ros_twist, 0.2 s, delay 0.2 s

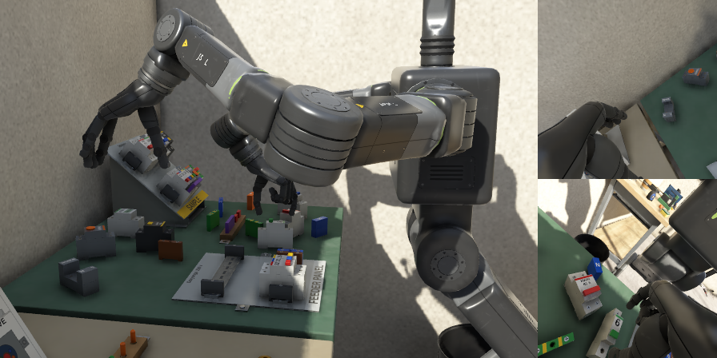R 335 -81 97, 0 -1 -100, -99 -13 0, 41, tips 15 8 124, 15 85 125, 6 44 74, -10 40 66, -21 39 59. L 524 296 284, 0 0 -100, -100 0 0, 96, tips 15 12 123, 21 -106 124, 4 -106 125, -13 -107 122, -28 -104 102. Base. Camera 160 1099 458, 16 -96 -23, -99 -16 1

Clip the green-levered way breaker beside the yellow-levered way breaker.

right_twist: {linear: {x: 0.002, y: -0.006, z: -0.066}, angular: {x: 0.05, y: 0.04, z: 0.00}}
right_gripper: {position: 0.033}
right_thumb: {thumb_x: 0.000, thumb_y: 0.000, thumb_z: 0.000}
right_index: {index_x: 0.000, index_y: -0.006, index_z: 0.000}
right_middle: {middle_x: 0.000, middle_y: 0.000, middle_z: 0.000}
right_ring: {ring_x: 0.000, ring_y: 0.000, ring_z: 0.000}
right_little: {little_x: 0.000, little_y: 0.000, little_z: 0.000}
left_twist: {linear: {x: 0.000, y: 0.000, z: 0.000}, angular: {x: 0.00, y: 0.00, z: 0.00}}
left_gripper: {position: 0.096}
left_thumb: {thumb_x: 0.000, thumb_y: 0.000, thumb_z: 0.000}
left_index: {index_x: 0.000, index_y: 0.000, index_z: 0.000}
left_middle: {middle_x: 0.000, middle_y: 0.000, middle_z: 0.000}
left_ring: {ring_x: 0.000, ring_y: 0.000, ring_z: 0.000}
left_little: {little_x: 0.000, little_y: 0.000, little_z: 0.000}
cmd_vel: {linear: {x: 0.000, y: 0.000}, angular: {z: 0.00}}
